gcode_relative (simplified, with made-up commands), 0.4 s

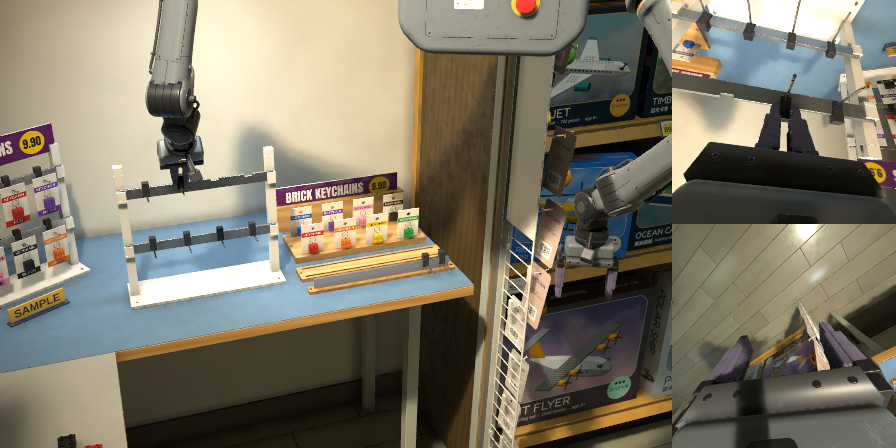R 50 -240 100, 0 0 -100, 0 100 0, 94. L 102 674 300, 53 28 -80, -47 88 0, 15. Base. Camera -1506 30 992, 89 16 -44, 17 -99 -1

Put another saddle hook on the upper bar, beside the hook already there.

T2 G91 G1 X1.2 Y0.3 Z-6.9 A-1.0 B2.4 C0.0 S0.0
